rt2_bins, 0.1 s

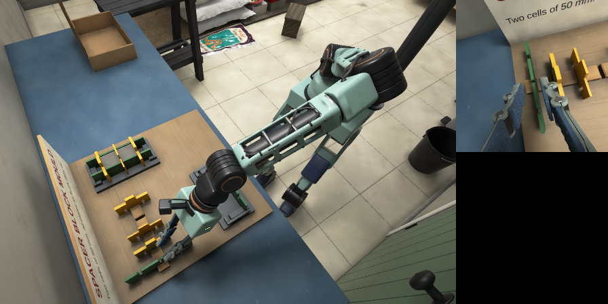R 778 46 118, 58 -9 -81, -15 -99 0, 28. Camera 799 233 798, -40 -36 -84, -72 69 5

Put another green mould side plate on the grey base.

0 129 128 128 128 128 126 203
